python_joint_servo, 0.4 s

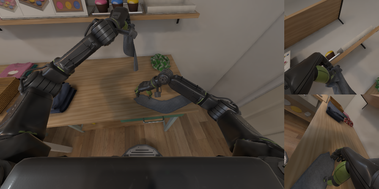R joints 50 27 -61 97 68 -66 -20, 458 -12 890, 0 0 -100, 26 97 0, 64, tips 15 7 124, 21 86 125, 4 86 125, -13 87 122, -28 89 109. L joints 76 30 -60 95 13 -52 57, 680 70 1224, 75 -18 -64, -62 16 -77, 0, tips 18 -44 122, 17 -60 127, 3 -54 125, -13 -48 122, -27 -50 109. Torso joints 460. Base. Head 0 54. Camera 97 0 1419, 58 0 -81, 0 -100 0
right.servo_j([0.881, 0.480, -1.058, 1.690, 1.186, -1.145, -0.344])
right.gripper.move(0.064)
right.move_thumb(0.015, 0.007, 0.124)
right.move_index(0.021, 0.086, 0.125)
right.move_middle(0.004, 0.086, 0.125)
right.move_ring(-0.013, 0.087, 0.122)
right.move_little(-0.028, 0.089, 0.109)
left.servo_j([1.318, 0.517, -1.043, 1.665, 0.221, -0.906, 0.988])
left.gripper.move(0.000)
left.move_thumb(0.018, -0.044, 0.122)
left.move_index(0.017, -0.060, 0.127)
left.move_middle(0.003, -0.054, 0.125)
left.move_ring(-0.013, -0.048, 0.122)
left.move_little(-0.027, -0.050, 0.109)
torso.move(0.460)
base.move(0.000, 0.000, 0.000)
head.move(-0.002, 0.949)

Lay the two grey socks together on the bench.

right.servo_j([0.875, 0.481, -1.060, 1.694, 1.180, -1.141, -0.342])
left.move_thumb(0.019, -0.069, 0.109)
left.move_index(0.020, -0.036, 0.117)
left.move_middle(0.004, -0.045, 0.120)
head.move(0.001, 0.948)
